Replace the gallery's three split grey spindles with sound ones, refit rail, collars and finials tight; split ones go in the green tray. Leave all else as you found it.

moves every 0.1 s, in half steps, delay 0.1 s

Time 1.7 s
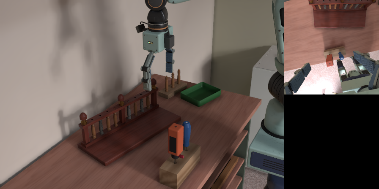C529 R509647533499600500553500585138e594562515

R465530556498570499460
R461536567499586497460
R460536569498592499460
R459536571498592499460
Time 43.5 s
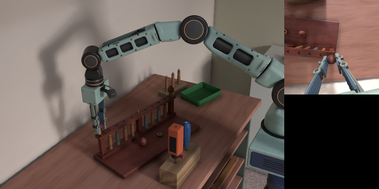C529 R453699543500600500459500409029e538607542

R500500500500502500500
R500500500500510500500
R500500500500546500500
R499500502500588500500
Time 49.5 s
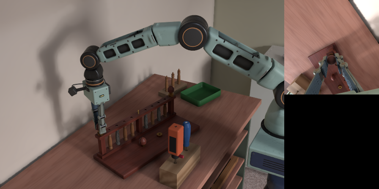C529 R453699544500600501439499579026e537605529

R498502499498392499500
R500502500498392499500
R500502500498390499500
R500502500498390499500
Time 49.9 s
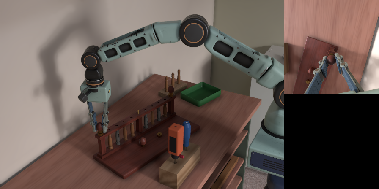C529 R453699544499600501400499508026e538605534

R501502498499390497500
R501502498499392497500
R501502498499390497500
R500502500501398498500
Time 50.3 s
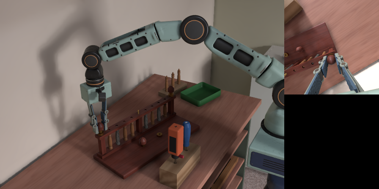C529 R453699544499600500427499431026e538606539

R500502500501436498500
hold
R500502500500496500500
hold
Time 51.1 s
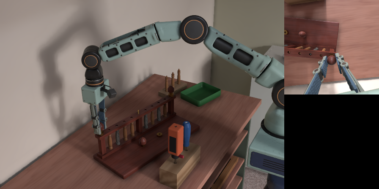C529 R453699543500600500459500409033e538608542

hold
R499500502500508500500
R499500502500546500500e501494487
R500500500500588500500
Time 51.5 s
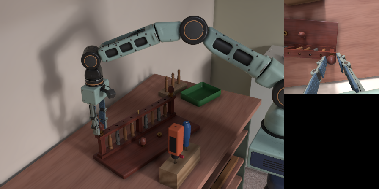C529 R453699544500600500452500412037e538608541

R500498500502606501500
R500498500502610501500
R500498500500612500500
R500500500500610500500
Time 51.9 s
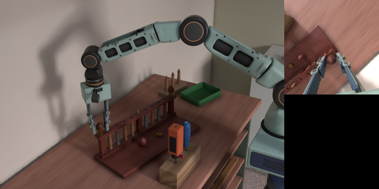C529 R453699544499600500404500473037e538606537

R500502500500610500500
R502500501500610500500
R499500502500610500500
R499500502501610498500
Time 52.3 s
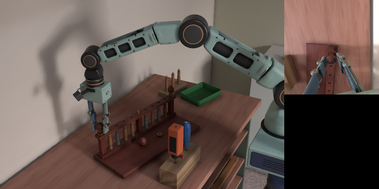C529 R453699544499600500415499553037e537605533

R500500500501608498500
R500500500500608500500
R502500501500610500500
R500500500500610500500
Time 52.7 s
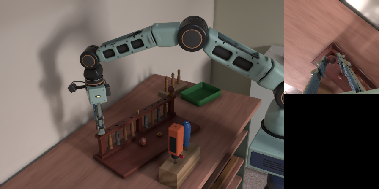C529 R453699544500600500483500599037e536606528

R500500500500608500500
R500500500501610498500
R500500500501610498500
R500500500502610501500
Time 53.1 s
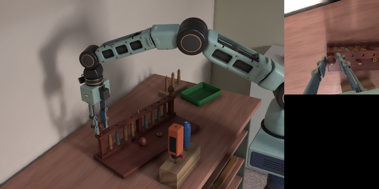C529 R453699544501600500562500578037e535606524

R500500500502608501500e497504473
R500500500500610500500
R500500500500610500500
R500500500500610500500
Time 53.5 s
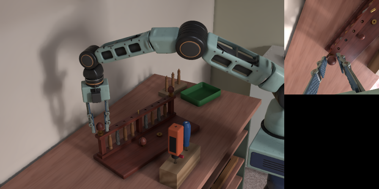C529 R453699544500600500600500506037e534607519

R500500500500608500500
R500500500501608498500
R500500500501610498500
R500500500502600501500
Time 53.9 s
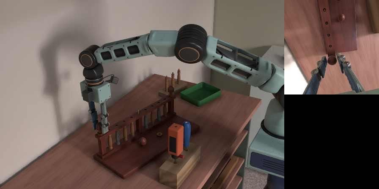C529 R453699544500600500572499430037e533609516

R500500500502564501500
R500500500500522500500
hold
R500500500500498500480
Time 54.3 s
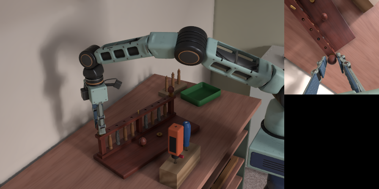C529 R453699544500600500540500408037e533610513

hold
R500500500500500500500
hold
hold
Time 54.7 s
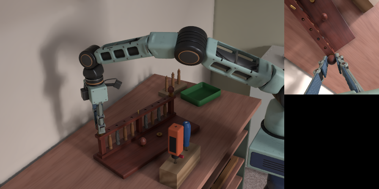C529 R453699544500600500540500408027e533610513

hold
R502500501500492500500
R502502501500454500500
R502502501500412500500
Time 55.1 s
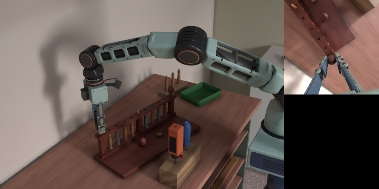C529 R453699544500600500547500412026e533610513

R502502501500394500500
R502502501500388500500
R502502501498388499500e502496513
R502502501498390499500
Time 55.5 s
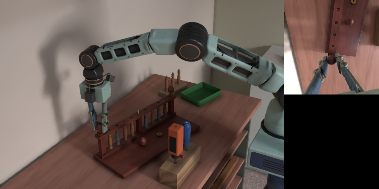C529 R453699544500600500596500472026e534608517

R502502501498390499500
R502502501498392499500
R502502501498390499500
R502502501500388500500
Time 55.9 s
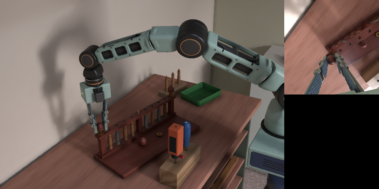C529 R453698544500600500585500552026e535607520

R502502501500390500500
R502502501498390499500
R502502501498390499500
R502502501498390499500
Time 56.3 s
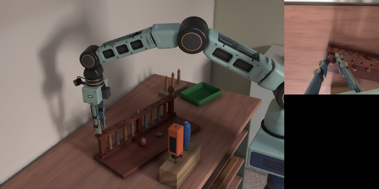C529 R453698544500600501519500598026e536605525

R502502501500388500500
R502502501500390500500
R502502501499390497500
R500502500499392497500
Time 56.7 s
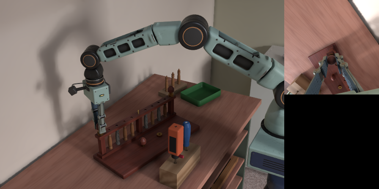C529 R453698544499600501439499579026e537605529

R500502500500390500500
R500502500498390499500
R500502500498390499500
R500502500498390499500
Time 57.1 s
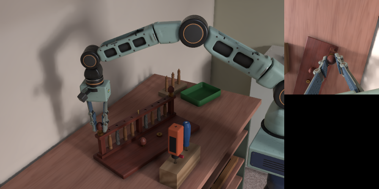C529 R453698544500600500400500508026e537605534

R500502500500388500500
R500502500500392500500
R500502500500390500500
R500500500498396499500
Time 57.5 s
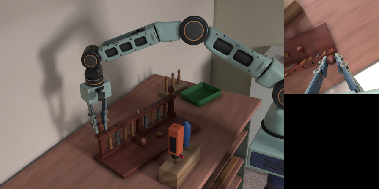C529 R453699544500600501427500431026e538606539

R500494500498436499500
R500490500
R500490500
R500496500500500500500
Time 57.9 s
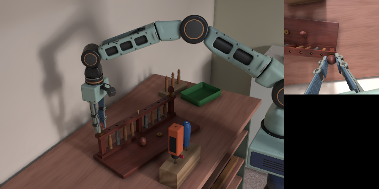C529 R453697544500600500459500409026e539607542

hold
hold
R503482495500510500500
R507470492500526500500e509476484
R518486485500554500500
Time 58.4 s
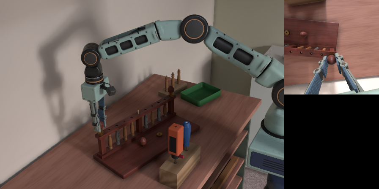C529 R453696544500600500456500410026e539606541

R525514480500580500500
R527526477500592500500
R528524475500594500500
R530524476501594498500
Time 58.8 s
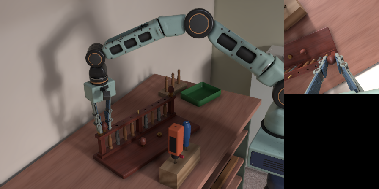C529 R458697540499600500416499445026e542599537

R529526478501592498500
R526538478500584500500
R523552481500568500500
R513560489500544500500
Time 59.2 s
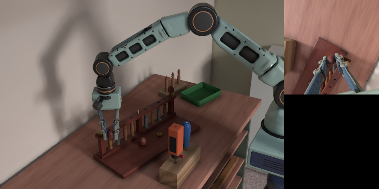C529 R464703534499600500401499510026e544595531

R505562496500520500500
R504564498500508500500
R501560498
R500548500
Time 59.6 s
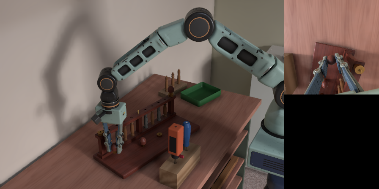C529 R466717533500600500405500532026e540599529

R499536502
R500526500
R500520500500500500514
R500512500
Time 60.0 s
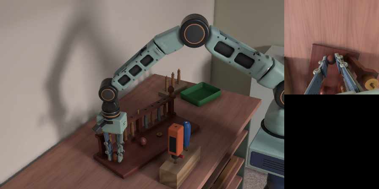C529 R466726533500600500405499532026e537604529

hold
hold
hold
hold
R500474500
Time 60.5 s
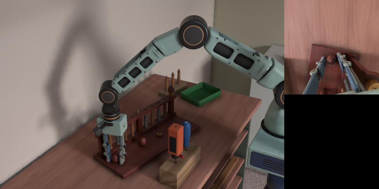C529 R466727533500600500405500532040e537605530

R500444500
R500422500
R500414500500502500500
R496410502500510500500e526464487
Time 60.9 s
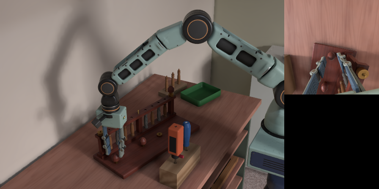C529 R466717533499600500405499532040e540599529

R492412507500526500496
R483430513499558497500
R474454522499586497500
R466476527500600500500
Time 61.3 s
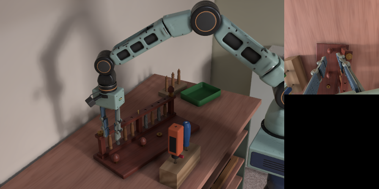C529 R464698535499600500415499553036e545593527

R466490527500602500500
R469494526500602500500
R469494526500600500500
R474492522500586500500
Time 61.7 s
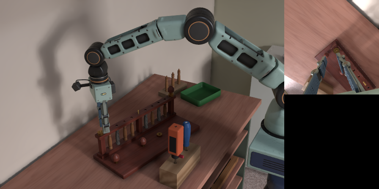C529 R457694540500600500476500597036e540599525

R479496516502564501500
R488498509502536501500
R498500503500512500500
hold
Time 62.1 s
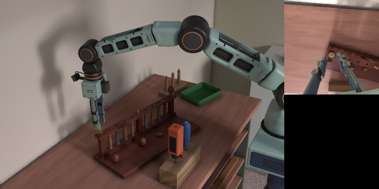C529 R452693544500600500525500597036e536605524

hold
R500514500
R501530498
R503534499
